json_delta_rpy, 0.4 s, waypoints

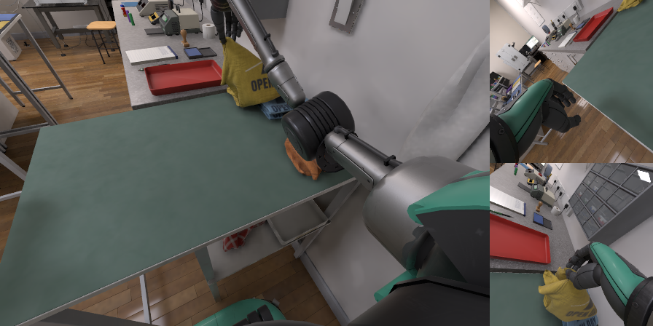R 726 -257 1116, 23 -14 -96, 85 -45 27, 0, tips 17 46 121, 21 61 125, 4 59 125, -13 55 122, -27 56 109. L 499 340 1018, 15 -7 -99, -90 40 -17, 27, tips 15 -26 125, 21 -67 125, 4 -68 125, -13 -68 121, -28 -70 109. Base. Head -25 42. Camera 126 -35 1302, 59 -31 -74, -42 -91 5

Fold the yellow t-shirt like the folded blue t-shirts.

{"right": {"position": {"x": -11.2, "y": 51.5, "z": -17.5}, "rotation": {"roll": 0.8, "pitch": 1.0, "yaw": 8.7}, "thumb": {"thumb_x": 1.6, "thumb_y": 20.0, "thumb_z": -10.3}, "index": {"index_x": -0.6, "index_y": -18.1, "index_z": -7.1}, "middle": {"middle_x": 0.3, "middle_y": -8.3, "middle_z": -3.9}, "ring": {"ring_x": 0.1, "ring_y": 0.0, "ring_z": -0.4}, "little": {"little_x": 0.1, "little_y": -0.1, "little_z": 0.0}}, "left": {"position": {"x": 0.1, "y": 0.2, "z": 0.3}, "thumb": {"thumb_x": -0.1, "thumb_y": 0.3, "thumb_z": 0.2}, "index": {"index_x": 0.0, "index_y": 0.1, "index_z": 0.0}, "middle": {"middle_x": 0.0, "middle_y": 0.0, "middle_z": -0.1}, "ring": {"ring_x": 0.0, "ring_y": 0.6, "ring_z": 0.0}, "little": {"little_x": 0.2, "little_y": 0.5, "little_z": 0.1}}, "base": {"forward": 0.1, "left": -0.1, "turn_left": 0.0}}
